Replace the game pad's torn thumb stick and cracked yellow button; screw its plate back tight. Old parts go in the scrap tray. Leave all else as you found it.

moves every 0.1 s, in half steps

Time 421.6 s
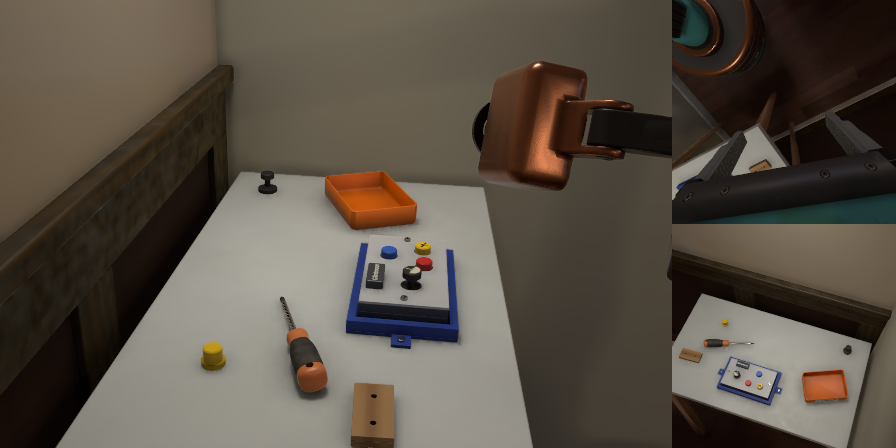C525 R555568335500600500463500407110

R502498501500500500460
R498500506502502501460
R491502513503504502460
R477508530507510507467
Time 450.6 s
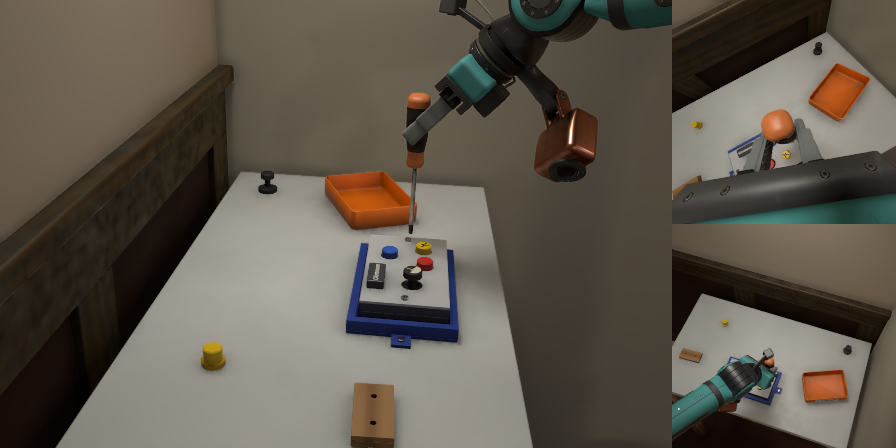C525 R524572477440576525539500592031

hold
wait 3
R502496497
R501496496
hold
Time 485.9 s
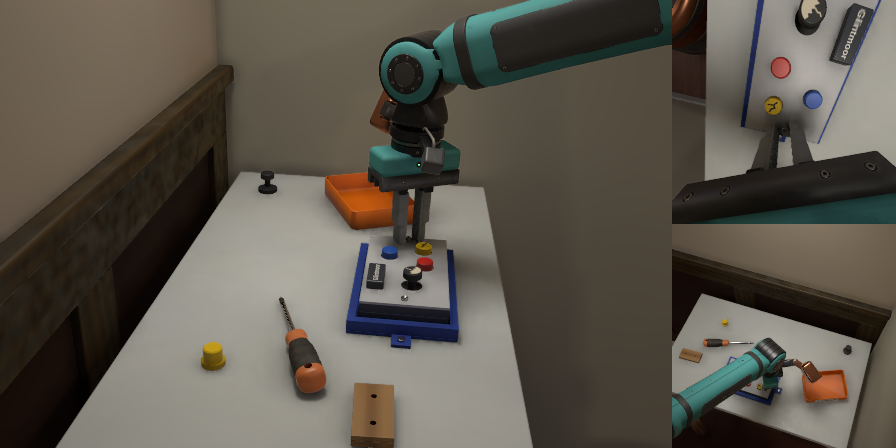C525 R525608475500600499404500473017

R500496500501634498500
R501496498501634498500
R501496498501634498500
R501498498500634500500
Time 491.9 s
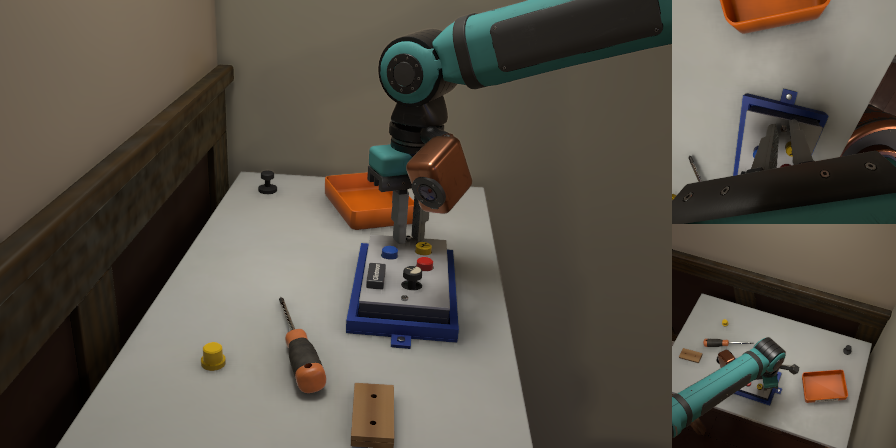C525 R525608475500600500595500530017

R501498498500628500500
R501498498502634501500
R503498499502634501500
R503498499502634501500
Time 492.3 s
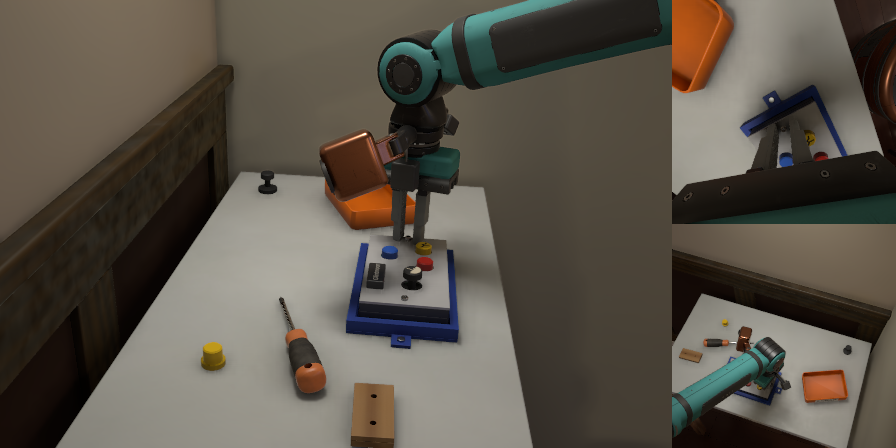C525 R525608475500600500588500453017

R501496498500634500500
R501496498500634500500
R501496498502634501500
R501498498502634501500
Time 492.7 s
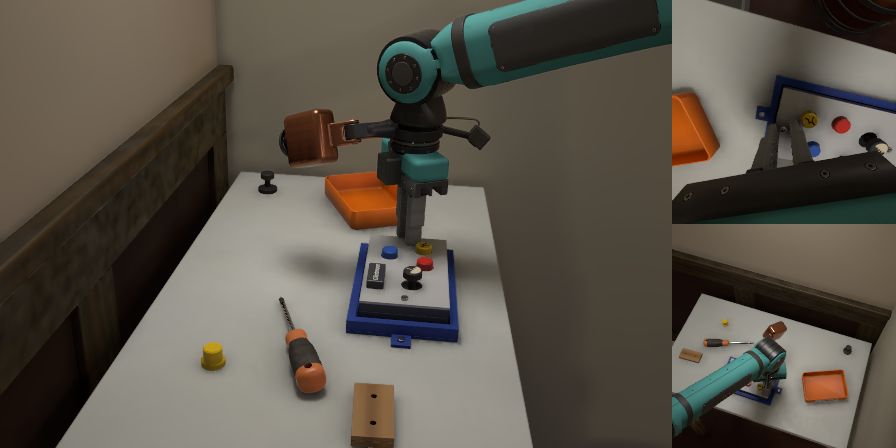C525 R525608475501600499525499403017

R501498498502634501500
R501498498502634501500
R501498498500634500500
R501496498500634500500
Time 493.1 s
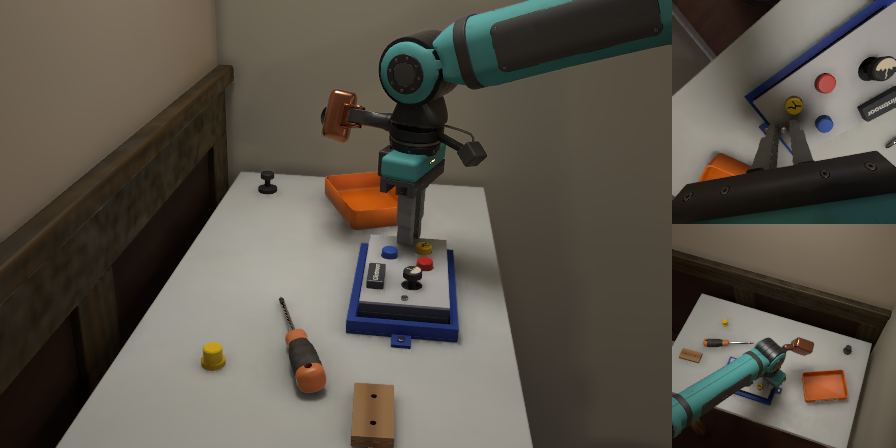C525 R525608475500600499446499416017

R501496498501634498500
R501498498501634498500
R501498498501634498500
R501498498500634500500
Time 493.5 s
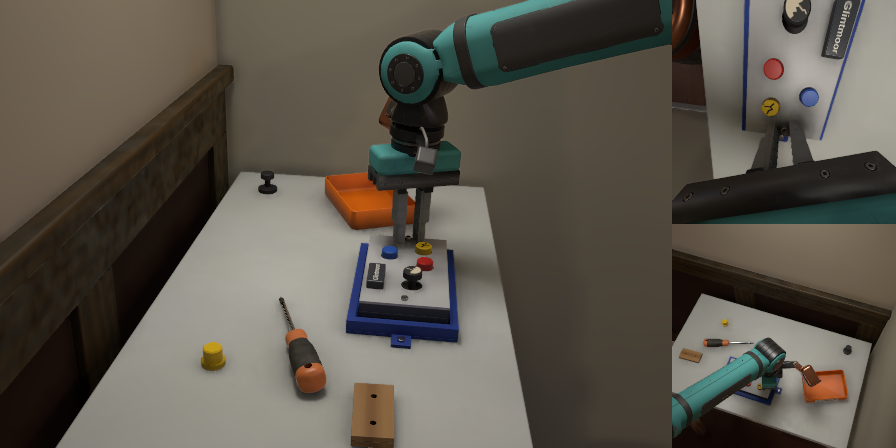C525 R525608475500600499402500483017

R500496500501634498500
R501496498501634498500
R501498498501634498500
R501498498500634500500
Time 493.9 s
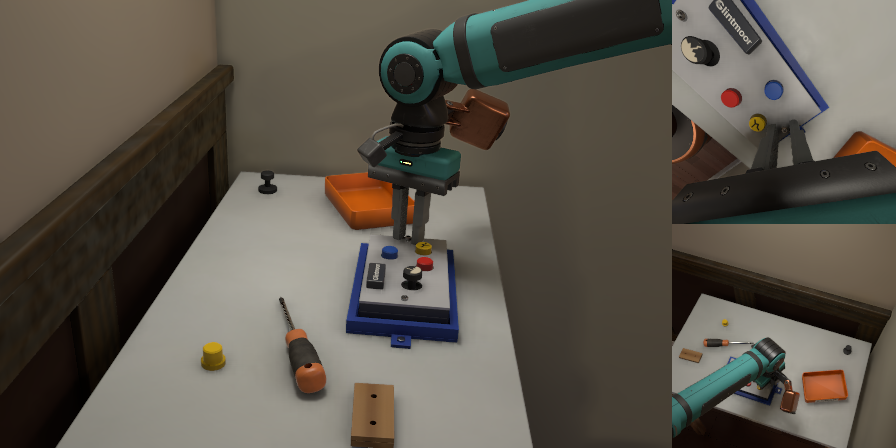C525 R525608475500600500420500561017

R501498498500634500500
R501498498498630499500
R501498498498610499500
R501498498500584500500
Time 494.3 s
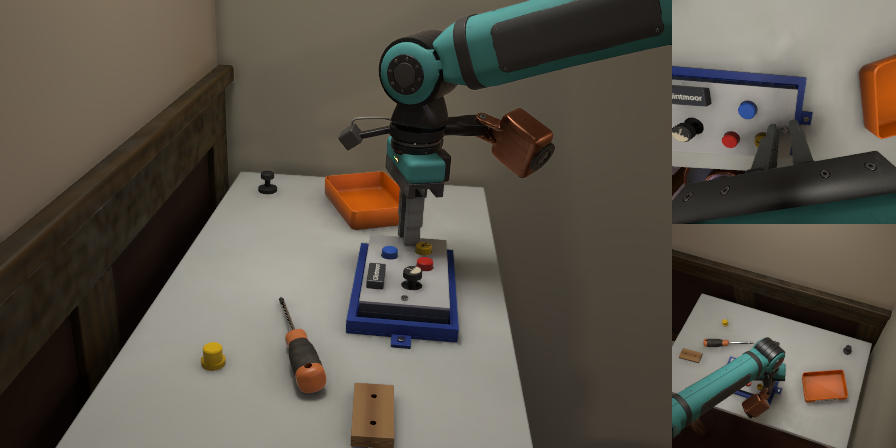C525 R525608475500600500487500599017

R503496499500550500500
hold
hold
R500498500
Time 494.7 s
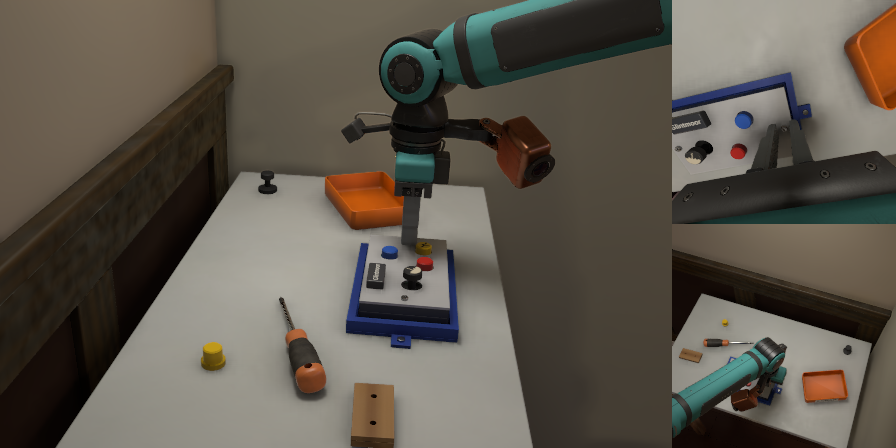C525 R525608475500600500509500600017

R500498500500498500483
hold
R501498498
hold
R501498498500496500500
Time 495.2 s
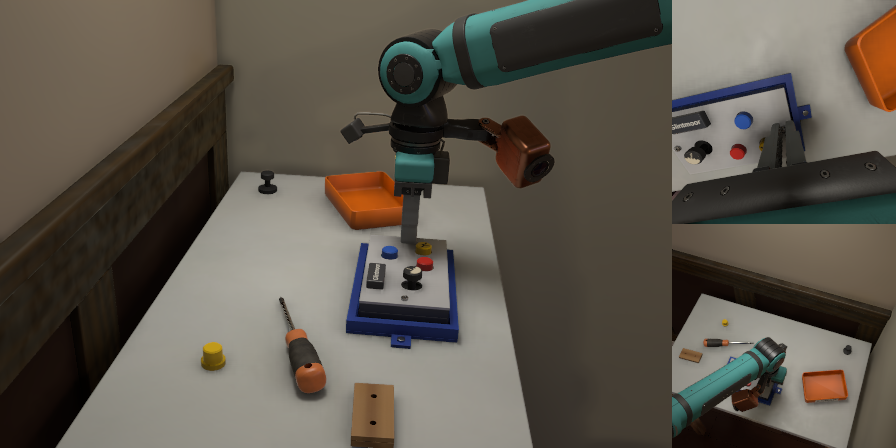C525 R525608476500600500509500600007

R501498498500478500500
R501498498500452500500
R501498498500416500500
R501498498500388500500
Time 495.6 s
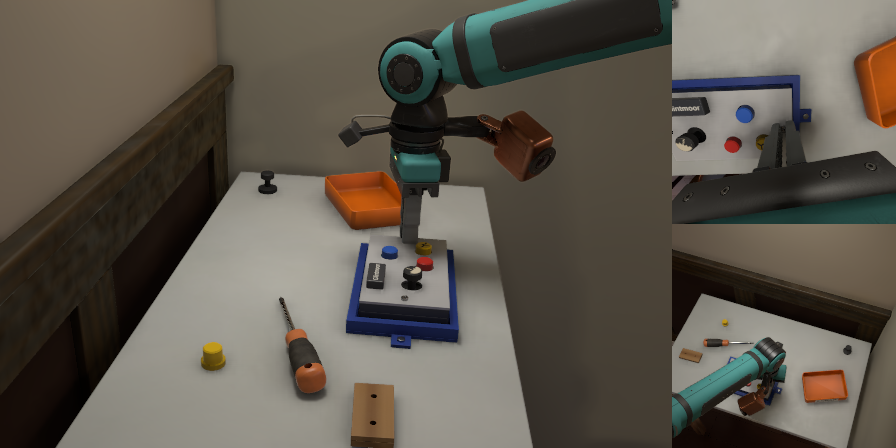C525 R525608476500600500484500599007

R501498498500372500500
R501498498500368500500
R502498497500366500500
R502498497500366500500
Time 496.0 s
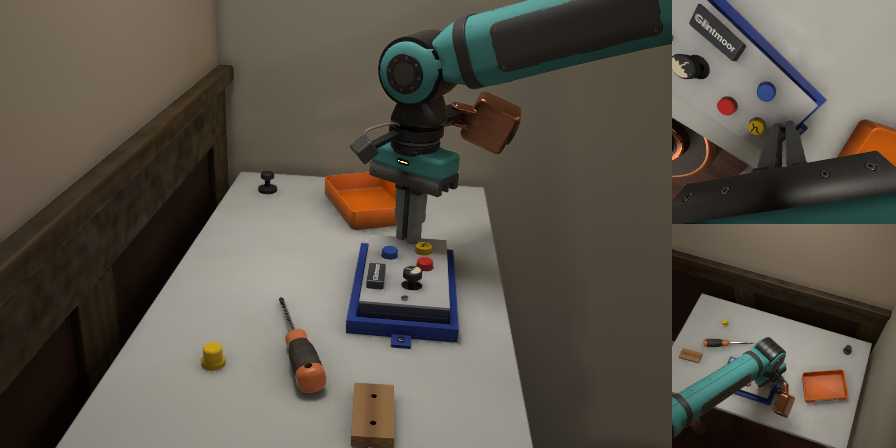C525 R525608476500600500418500557007

R502498497500366500500
R502498497500366500500
R502498497500366500500
R502498497500366500500
